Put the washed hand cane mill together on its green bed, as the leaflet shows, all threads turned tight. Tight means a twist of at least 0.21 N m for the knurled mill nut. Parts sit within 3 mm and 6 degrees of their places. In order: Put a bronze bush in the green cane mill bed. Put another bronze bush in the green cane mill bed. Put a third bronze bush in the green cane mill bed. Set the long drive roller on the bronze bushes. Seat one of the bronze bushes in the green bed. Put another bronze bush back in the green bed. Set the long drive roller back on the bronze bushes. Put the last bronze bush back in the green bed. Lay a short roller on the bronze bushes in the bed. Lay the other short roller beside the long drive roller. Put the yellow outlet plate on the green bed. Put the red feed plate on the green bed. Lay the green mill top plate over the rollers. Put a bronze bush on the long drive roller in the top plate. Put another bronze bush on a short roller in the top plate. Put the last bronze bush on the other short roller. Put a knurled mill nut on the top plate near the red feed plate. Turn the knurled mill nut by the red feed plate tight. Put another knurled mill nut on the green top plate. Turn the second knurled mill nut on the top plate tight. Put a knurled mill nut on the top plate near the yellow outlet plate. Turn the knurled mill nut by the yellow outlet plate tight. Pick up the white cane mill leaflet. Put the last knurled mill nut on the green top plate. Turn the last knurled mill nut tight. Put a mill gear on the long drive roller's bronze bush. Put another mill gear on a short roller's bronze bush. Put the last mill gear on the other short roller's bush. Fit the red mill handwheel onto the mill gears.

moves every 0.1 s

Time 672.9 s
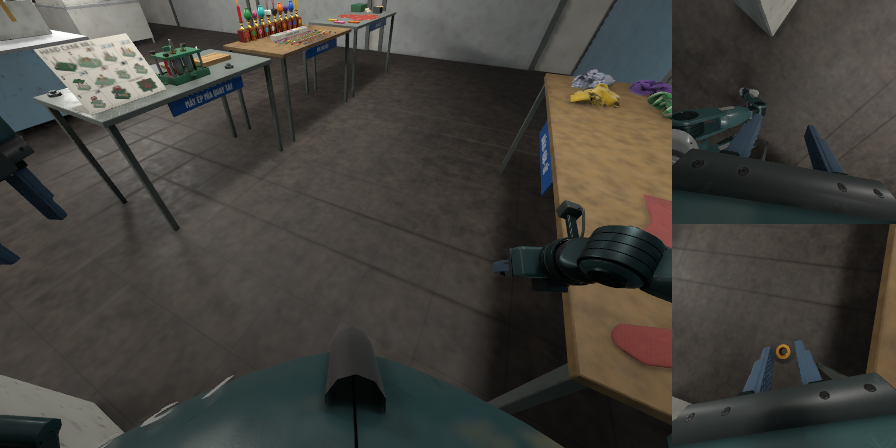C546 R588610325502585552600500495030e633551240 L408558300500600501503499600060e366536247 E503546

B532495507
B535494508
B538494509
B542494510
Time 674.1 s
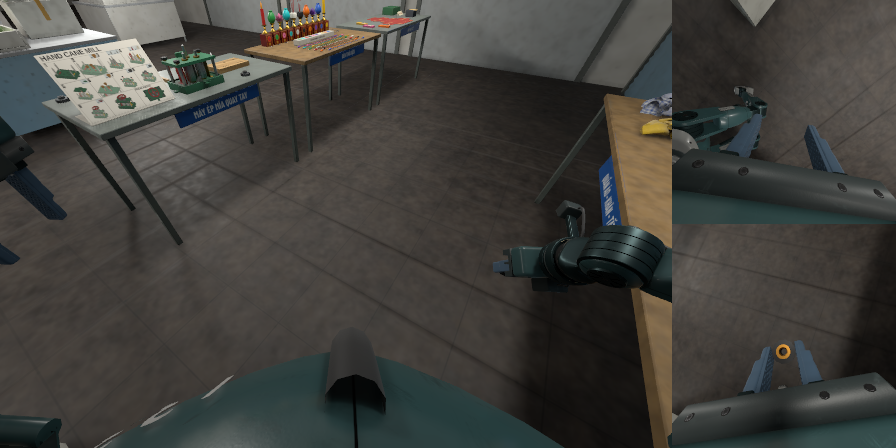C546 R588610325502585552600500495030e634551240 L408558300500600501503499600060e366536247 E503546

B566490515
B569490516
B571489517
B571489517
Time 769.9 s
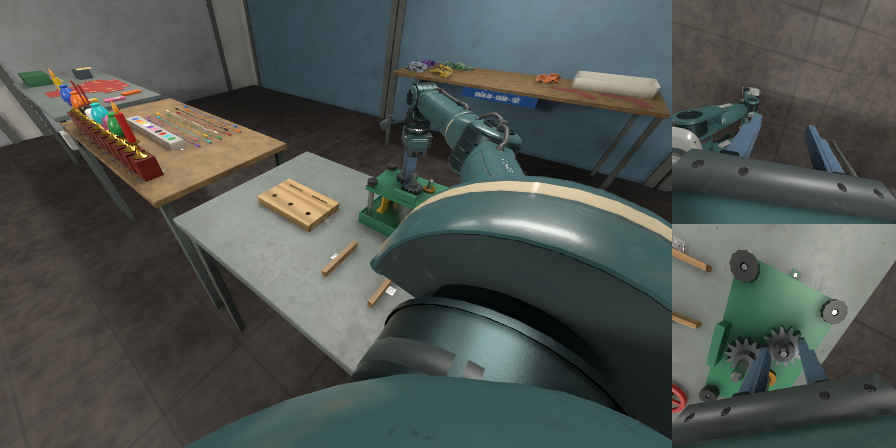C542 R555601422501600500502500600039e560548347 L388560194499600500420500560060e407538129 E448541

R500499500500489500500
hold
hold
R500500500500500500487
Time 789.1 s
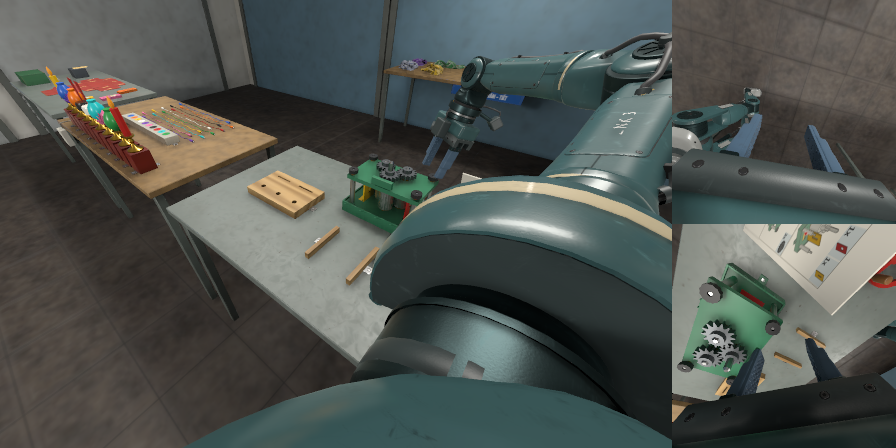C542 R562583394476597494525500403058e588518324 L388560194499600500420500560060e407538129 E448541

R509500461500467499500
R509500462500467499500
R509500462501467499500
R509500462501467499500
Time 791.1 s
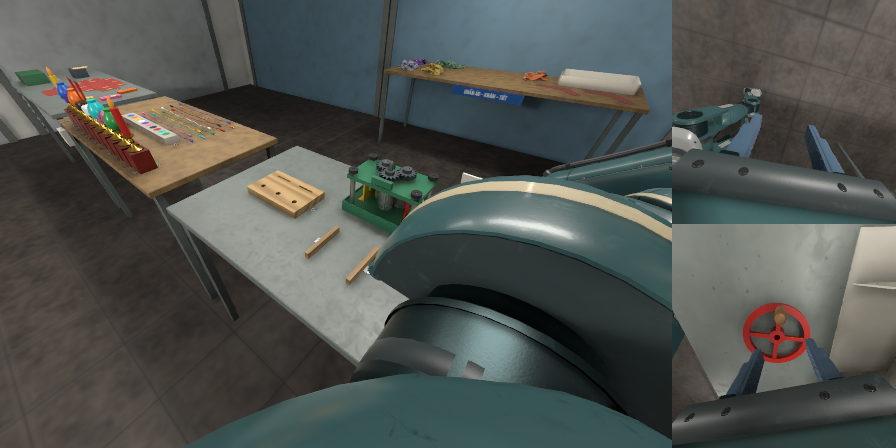C541 R579615326512599495539500592058e602510283 L388560194499600500420500560060e407538129 E448541

R505523478501471501500e486478521
R504518483500478501500e488484522
R502512489500486501500e492491518
R501506495500493501500e495496510
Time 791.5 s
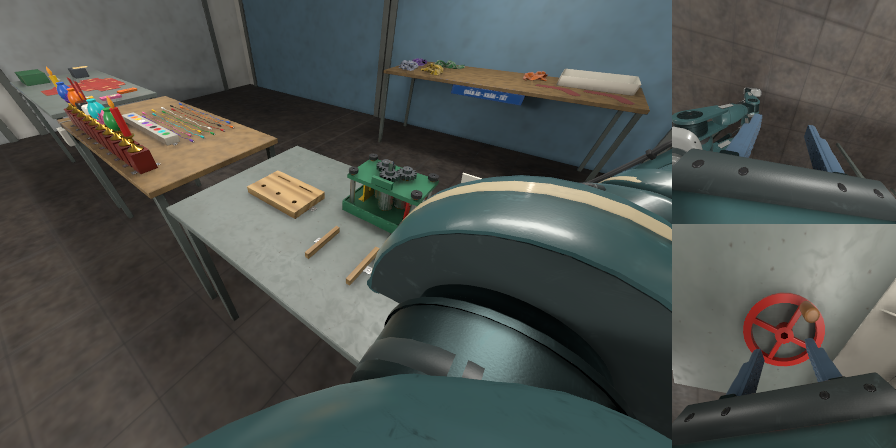C542 R581623319512599500506500600058e598503292 L388560194499600500420500560060e407538129 E448541

hold
hold
R500499500
R501501500
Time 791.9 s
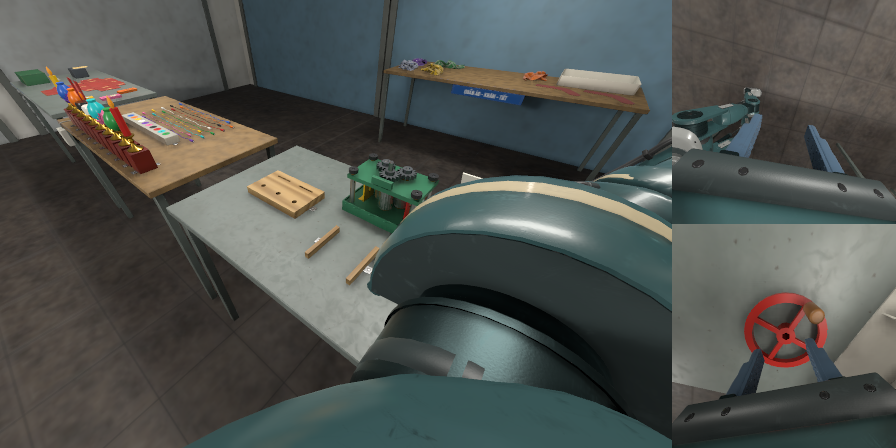C542 R581623319512599500504500600058e597502292 L388560194499600500420500560060e407538129 E448541

R502509501
R504518501501500499500
R505526501
R506529501501500499500
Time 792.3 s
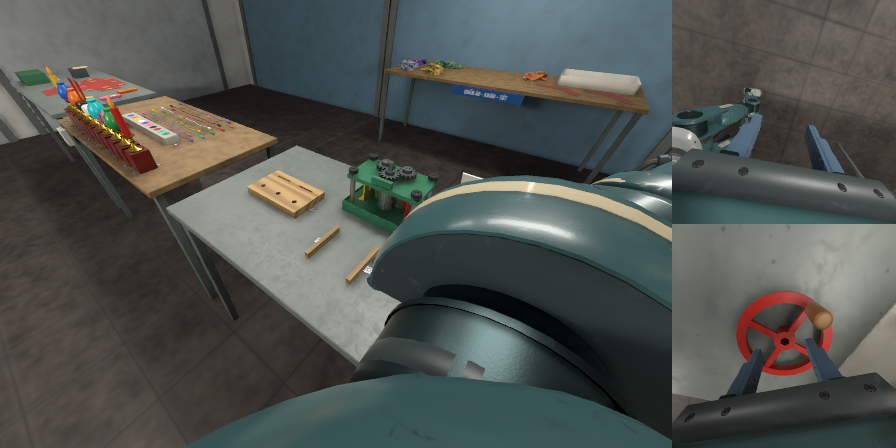C542 R583632319513599501504499600058e599509296 L388560194499600500420500560060e407538129 E448541

R505526502e508525508
R503520501500500499500
R502516500
R502514500
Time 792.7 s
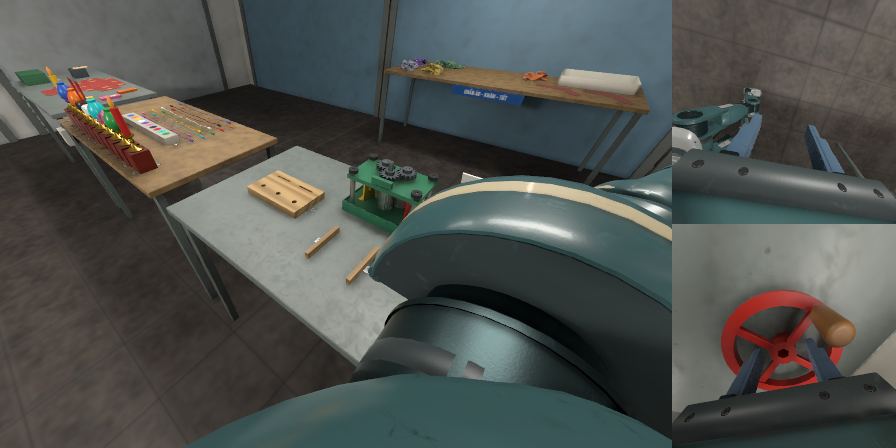C542 R584641319514599501504499600058e602518299 L388560194499600500420500560060e407538129 E448541

R501509500
hold
hold
R500499500500500500460
R500500500500500500460
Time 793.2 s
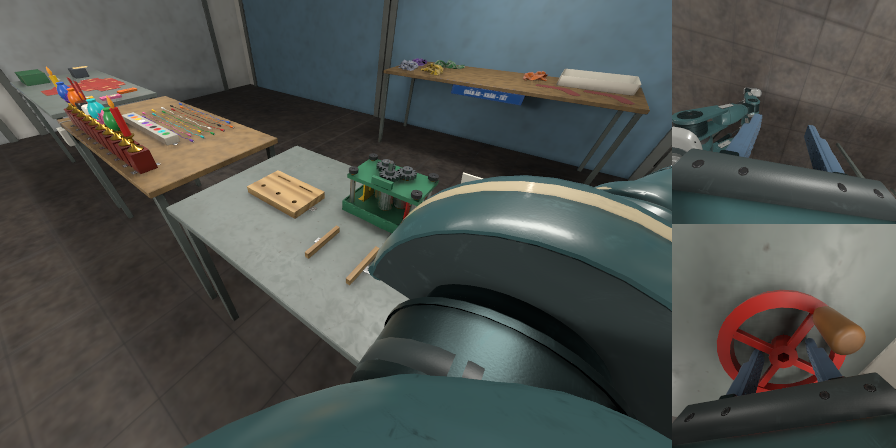C542 R584642319514599501504499600056e602520300 L388560194499600500420500560060e407538129 E448541

R500500500500500500460
R500500500500500500460
R500500500500500500462
hold
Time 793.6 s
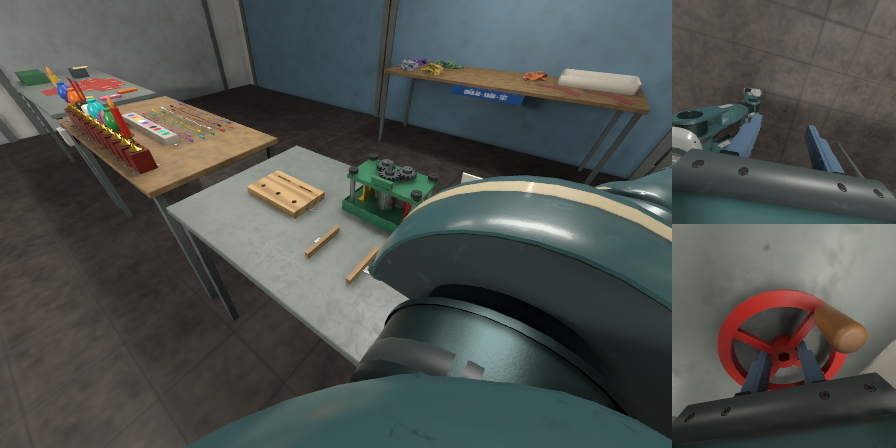C542 R584642319513599501504499600035e602520300 L388560194499600500420500560060e407538129 E448541

hold
hold
R499489501
R499477504
R496462511e492467490
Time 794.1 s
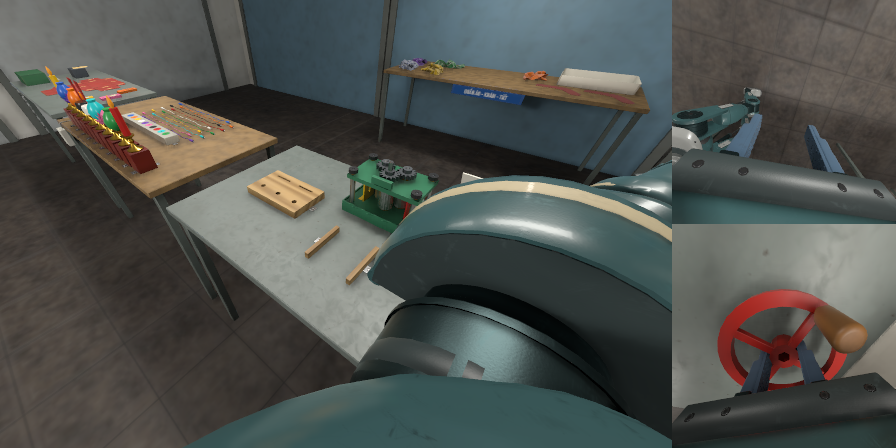C542 R584636320514599501504499600035e601515299 L388560194499600500420500560060e407538129 E448541

R492450520500499500500e487461488
R490444526500498500500e484459486
R489444528e484465483
R489444528501498501500e487474479
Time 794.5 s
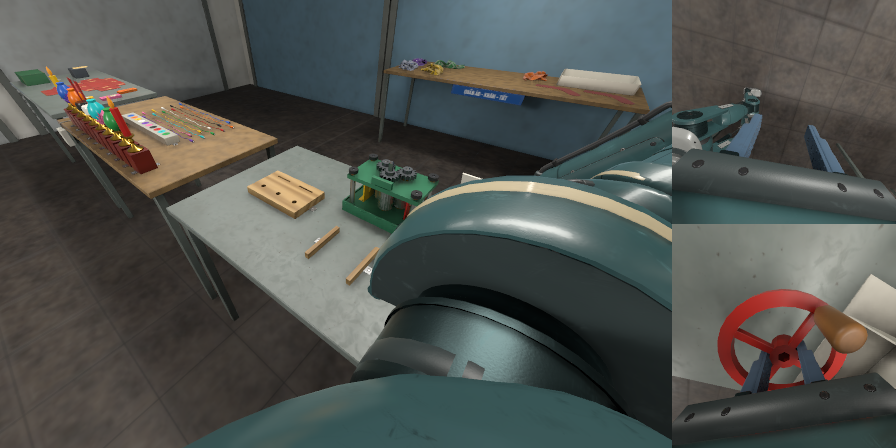C542 R579612332514599501502499600035e595499293 L388560194499600500420500560060e407538129 E448541

R489445527501498501500e493484477
R490454523e510508474
R492464518500499500500e522528477
R495470515e516523487
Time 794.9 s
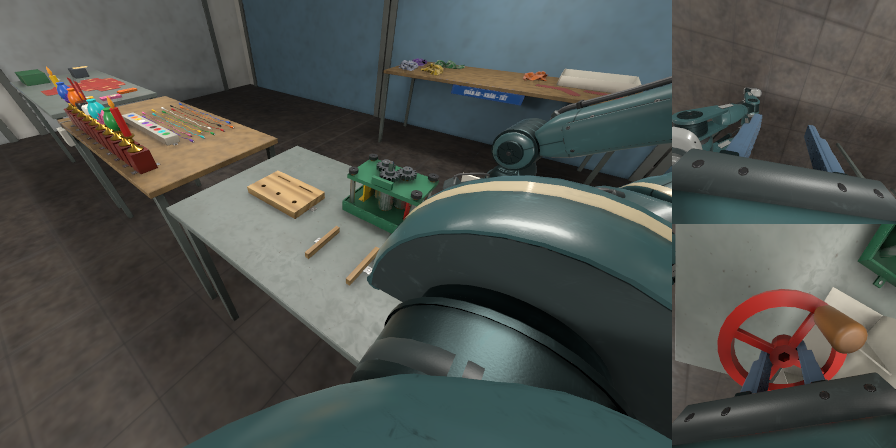C542 R575593340513599501500499600035e598500283 L388560194499600500420500560060e407538129 E448541

R495469516500499500500e504506497
R492458521500498500500e501502503
R489448527e499500510
R487448534500498500500e495496521
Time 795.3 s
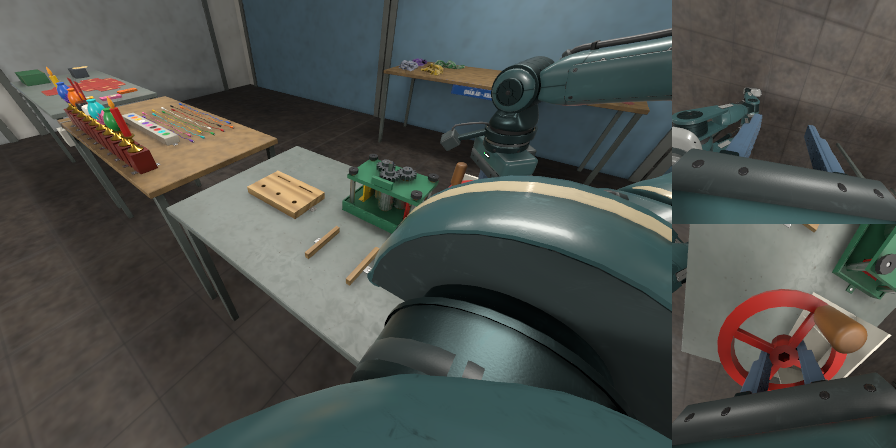C542 R572574350513599502498499600035e599502284 L388560194499600500420499560060e407538129 E448541

R485454540500498500500e490494532
R481466549500498500500e487497544
R479477555e484503552
R477489559501498501500e480509556
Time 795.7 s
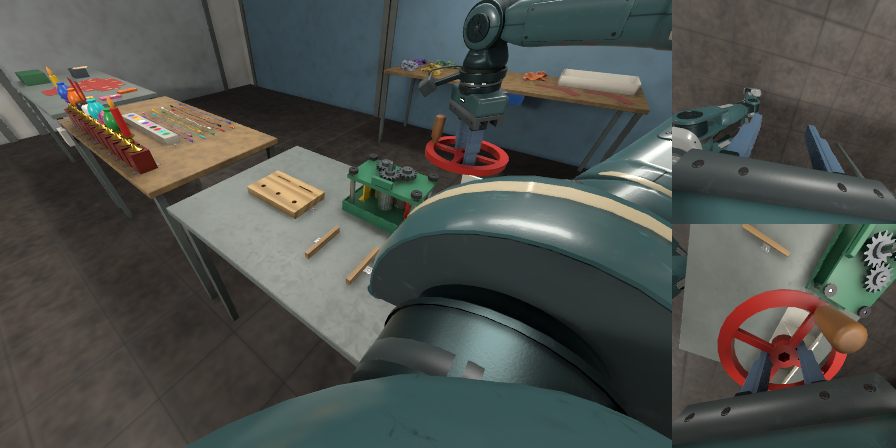C542 R564561372513599501495500600035e593501302 L388560194499600500420500560060e407538129 E448541

R477497560e477514555
R477500560501498500500e474519554
R479500557e470522551
R483501547e472519540
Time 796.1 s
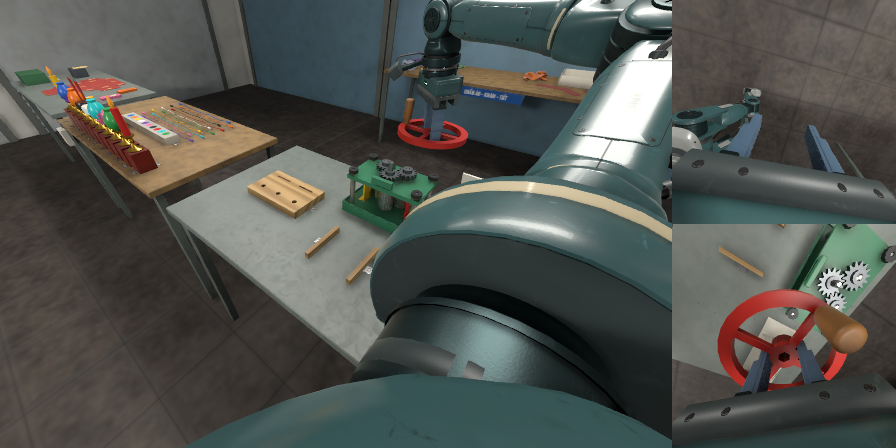C542 R555560393512599501493500600035e581509326 L388560194499600500420499560060e407538129 E448541

R487501537502499500500e474512530
R490499532e474504522
R490501531e469499521
R488510532501499499500e464499521
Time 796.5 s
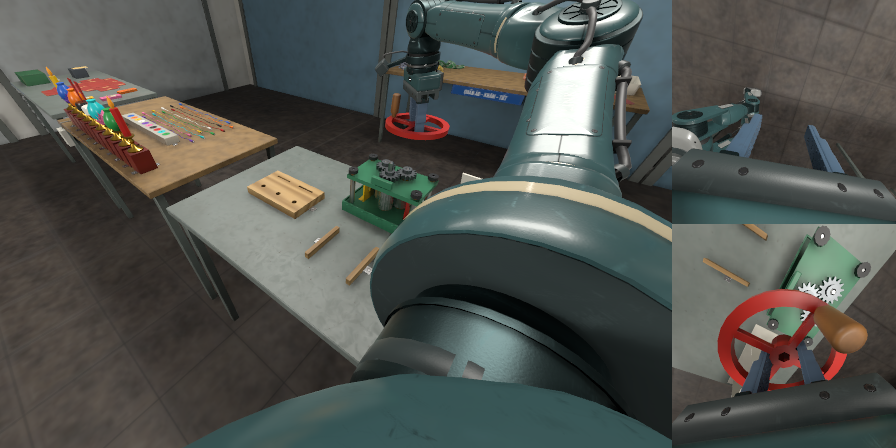C542 R549562410512599501492500600035e569512337 L388560194499600500420499560060e407538129 E448541

R488518532501498499500e460501521
R488523531e457506520
R489533528501498500500e460516520
R490543524e465525517
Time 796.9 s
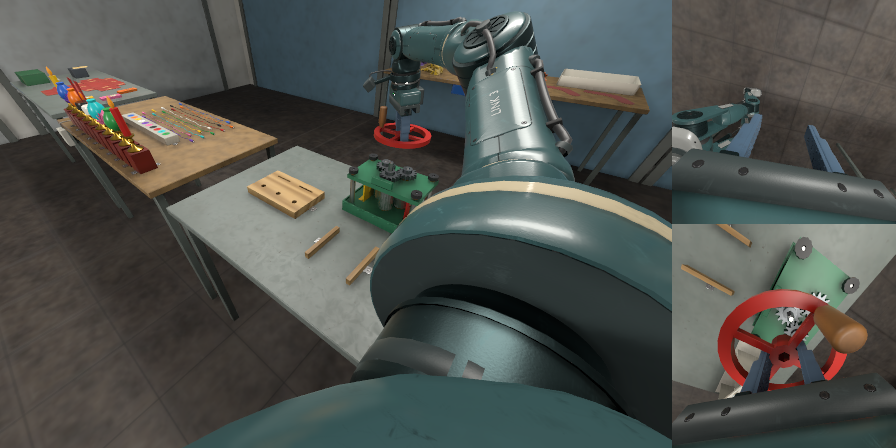C542 R544575422512599501490500600035e552516346 L388560194499600500420499560060e407538129 E448541

R494539516e477523512
R497527509502499499500e489514506
R499512503
hold
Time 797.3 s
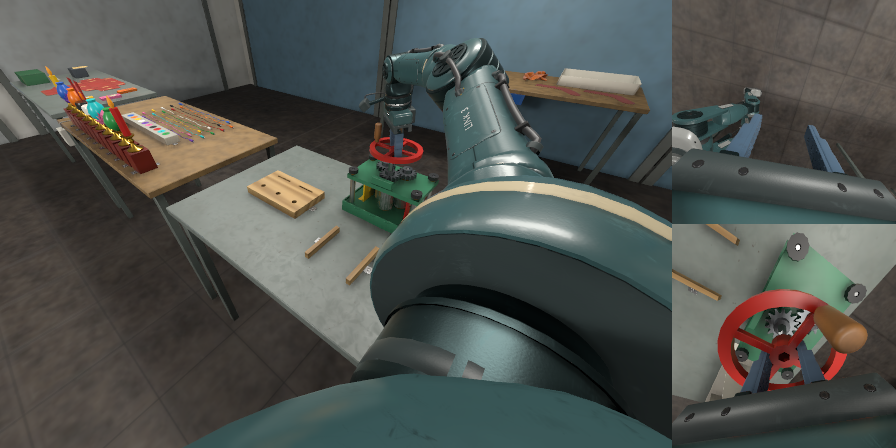C542 R543586425512599503489499599035e545523350 L388560194499600500420500560060e407538129 E448541

hold
hold
R499499500
R498500500
R497502500
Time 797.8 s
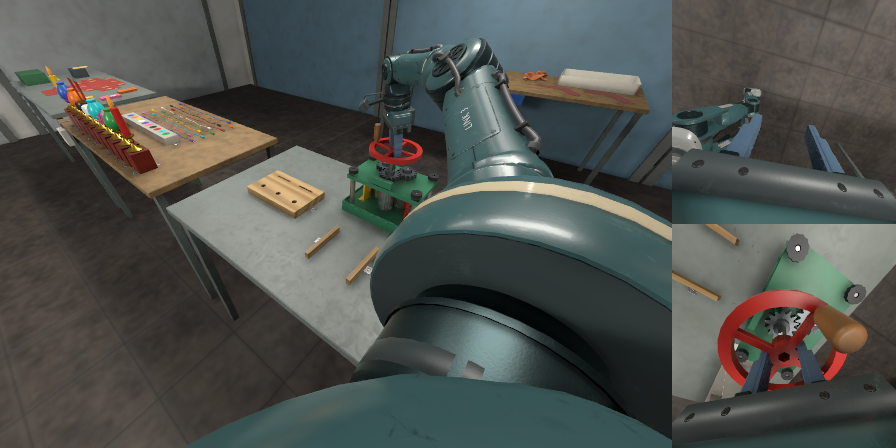C542 R543586425512599503489499599035e545523350 L388560194499600500420500560060e407538129 E448541

R497504500
R497505500499500500500
R497504500
R498504500
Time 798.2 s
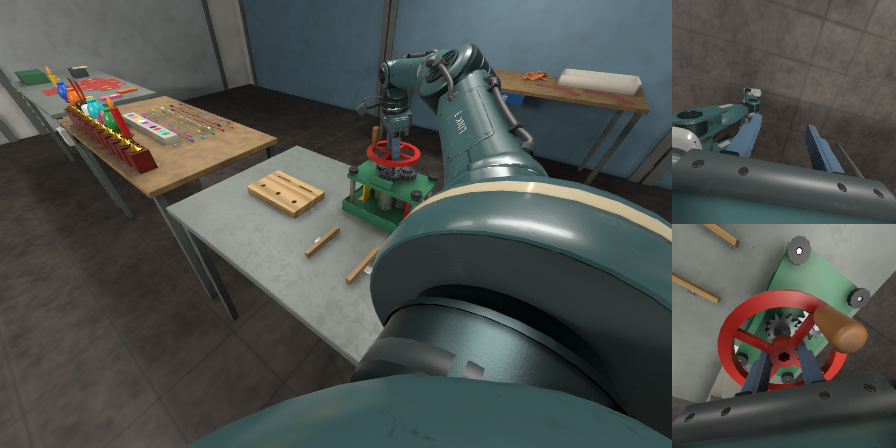C542 R542588425513599502489500599035e544525350 L388560194499600500420500560060e407538129 E448541

R499504500
R500504500
R500504500
R500505500
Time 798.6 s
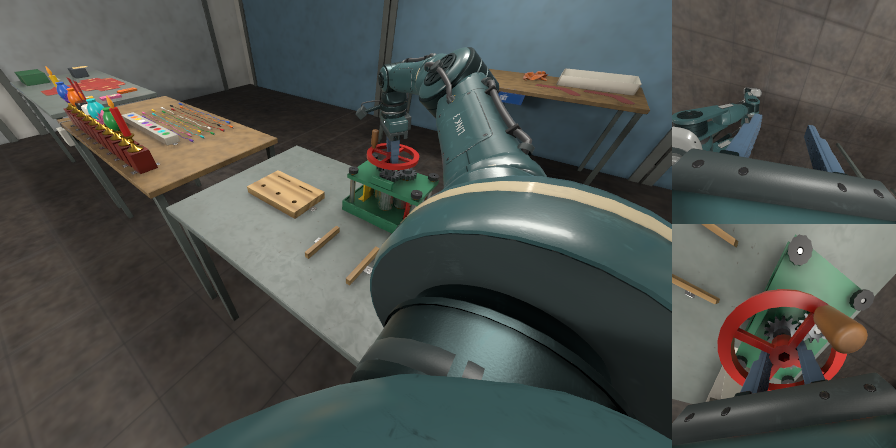C542 R541591425512599502489500599035e544525350 L388560194499600500420500560060e407538129 E448541

R500505500
R500505500
R500505500
R500505500
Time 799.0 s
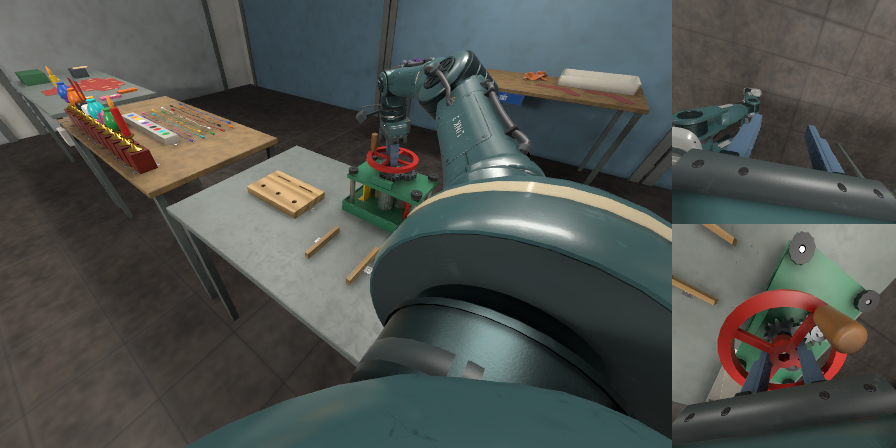C542 R541593425512599502489500599035e544526351 L388560194499600500420500560060e407538129 E448541

R500505500
R500504500
R500504500
R500504500
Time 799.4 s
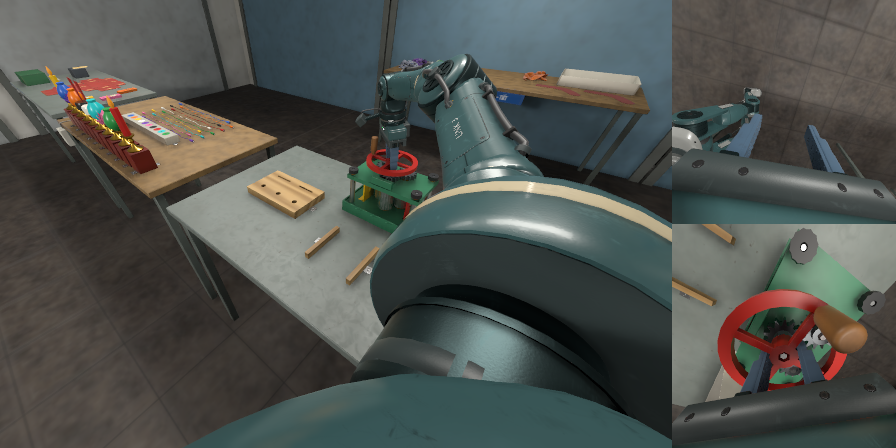C542 R541595425512599502489500599035e544527351 L388560194499600500420500560060e407538129 E448541

R500503500
hold
hold
hold
R500499501
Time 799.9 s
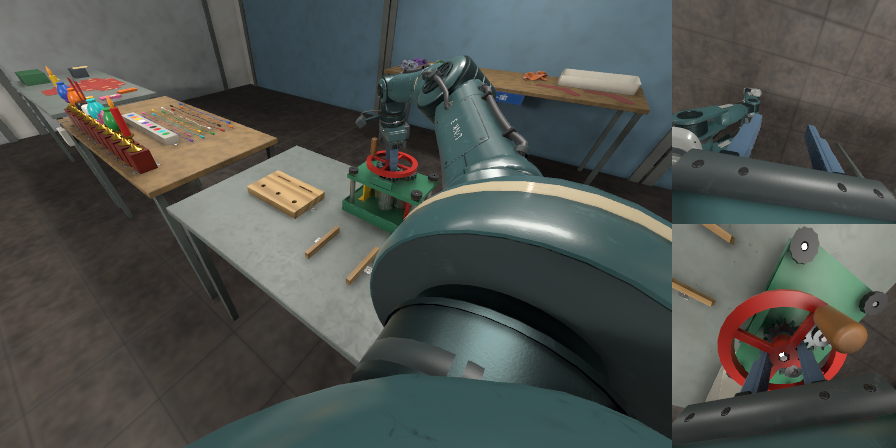C542 R541596425512599502489500599035e544528351 L388560194499600500420500560060e407538129 E448541

R500500501
R500500500
R500500500
hold
hold
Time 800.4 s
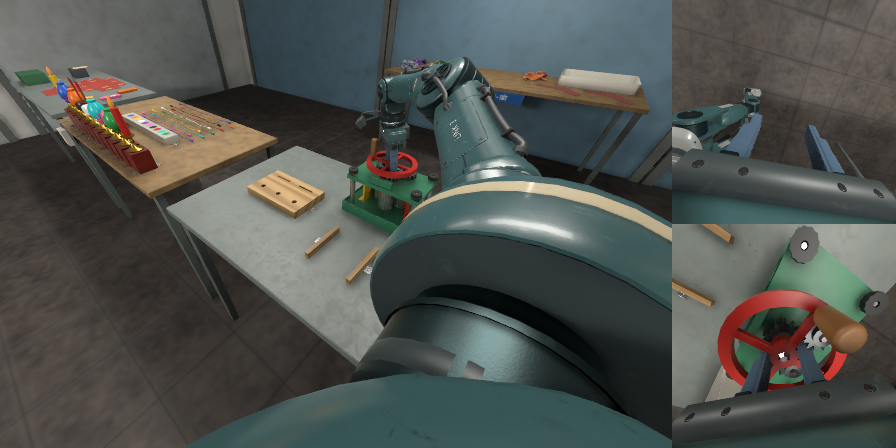C542 R541597425512599502489500599035e543528351 L388560194499600500420500560060e407538129 E448541

hold
R500500500
hold
R500501500
hold
R500499500
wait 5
R500499501500500500507
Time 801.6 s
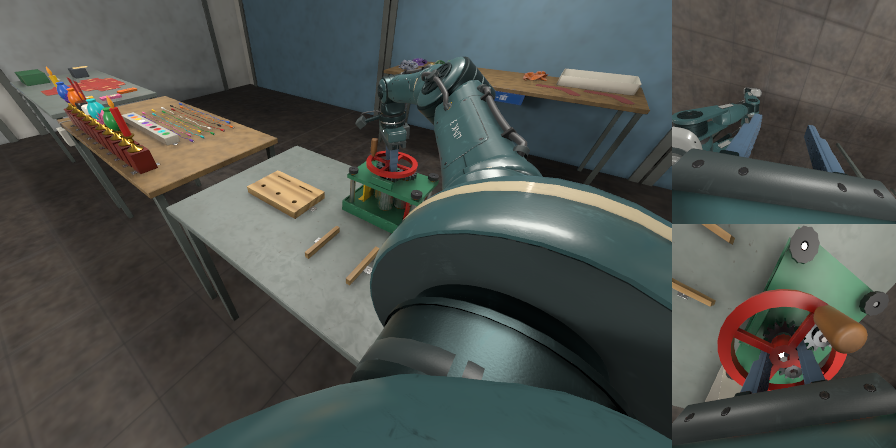C542 R541597425512599502489500599035e544528351 L388560194499600500420500560060e407538129 E448541

hold
R500500500500500500513
R500500500
hold
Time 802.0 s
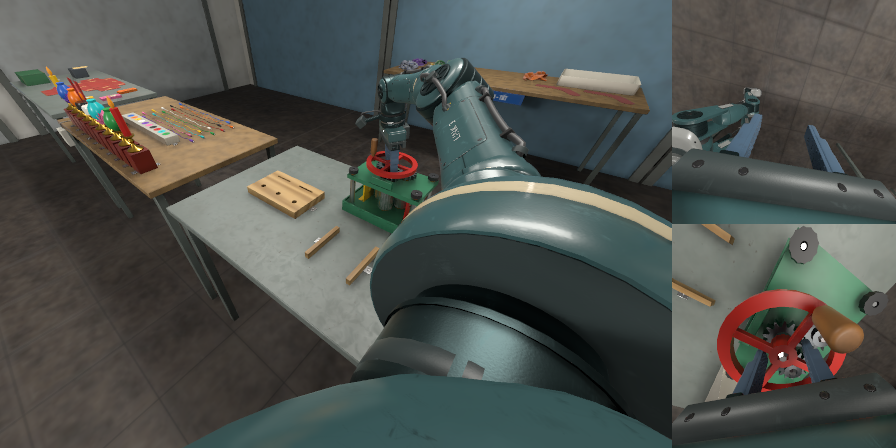C542 R541597426512599502489500599048e543529351 L388560194499600500420500560060e407538129 E448541

hold
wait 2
R500489500
R499476499500500500515
R497459496
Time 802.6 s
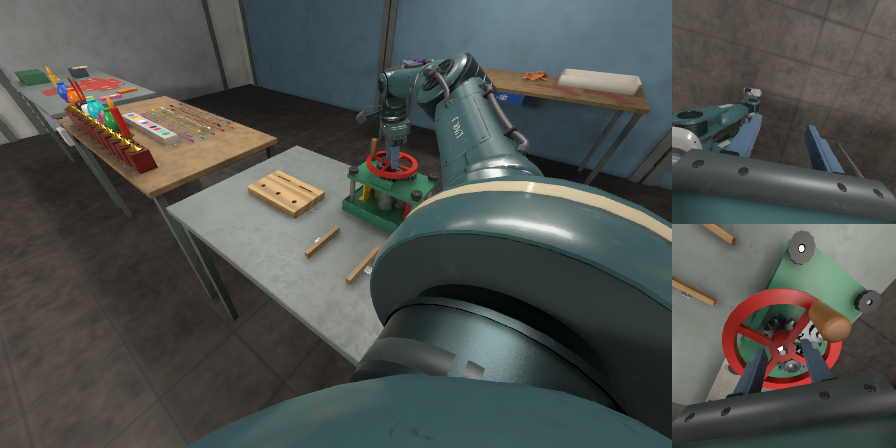C542 R541592425512599502489500599051e544526350 L388560194499600500420500560060e407538129 E448541

R496450491500500500519
R492461481
R488481471e536482485
R485490466e539492484
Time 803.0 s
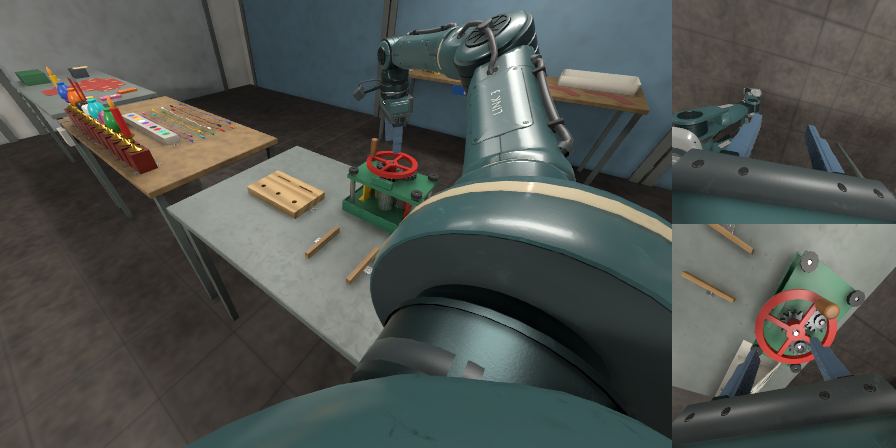C541 R538576418513599502489499599070e554515345 L388560194499600500420500560060e407538129 E448541

R481493460
R478497452
R481500458
R487501470
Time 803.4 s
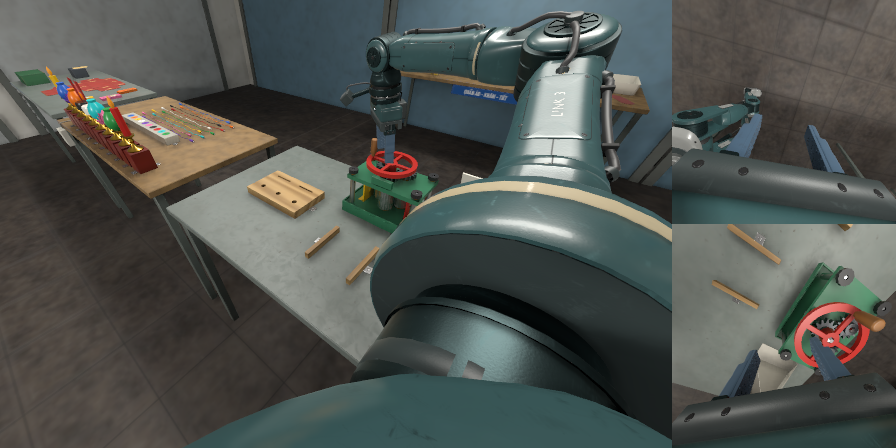C541 R531574401512599503489498599070e569516339 L388560194499600500420500560060e407538129 E448541

R493501484
R498500494
hold
hold
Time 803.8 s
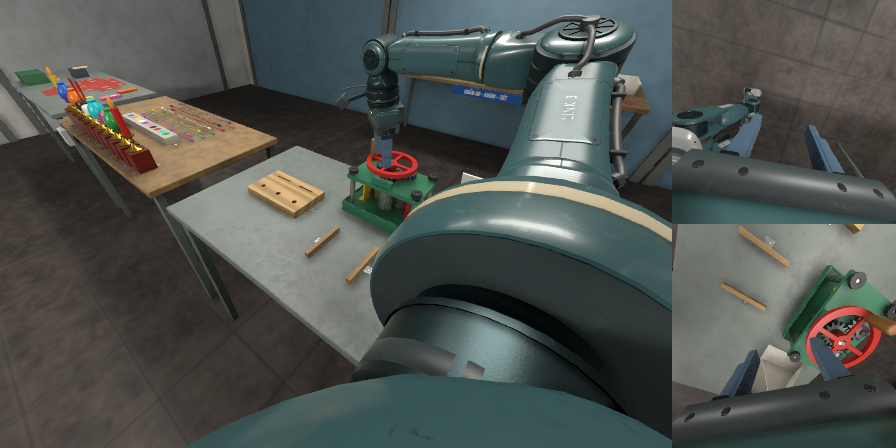C542 R528575396512599502490499599070e571516338 L388560194499600500420500560060e407538129 E448541

hold
hold
hold
hold
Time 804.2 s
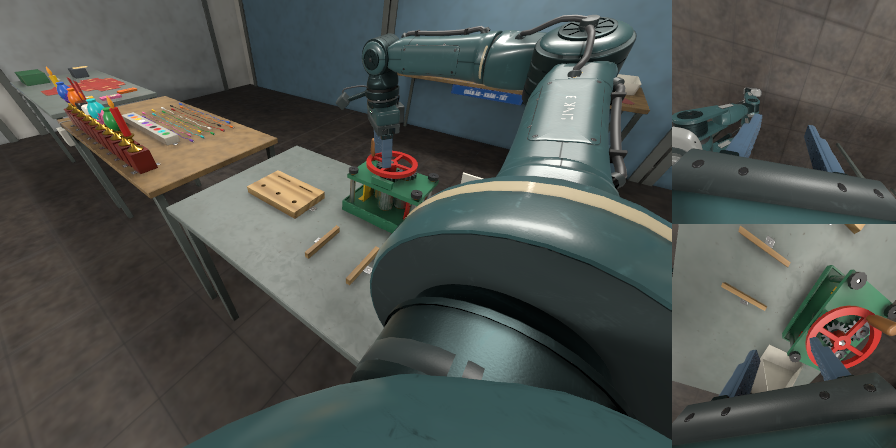C542 R528575396512599502489499599070e571516338 L388560194499600500420500560060e407538129 E448541

hold
hold
hold
hold
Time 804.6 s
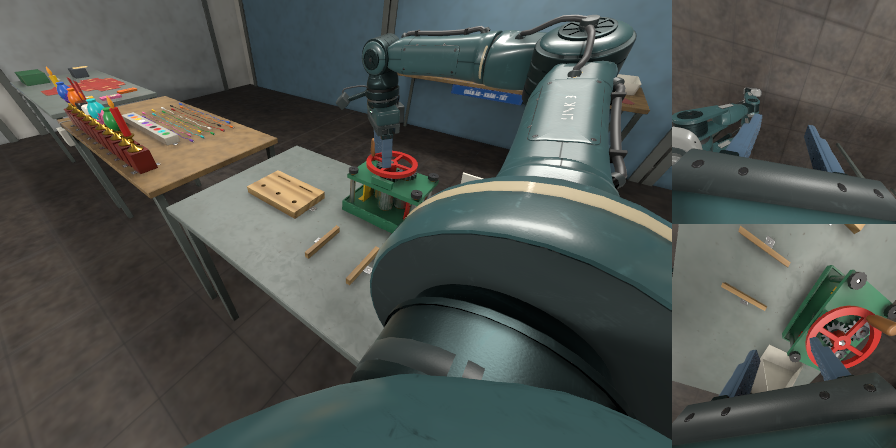C542 R528575396512599502489499599070e571516338 L388560194499600500420500560060e407538129 E448541

done
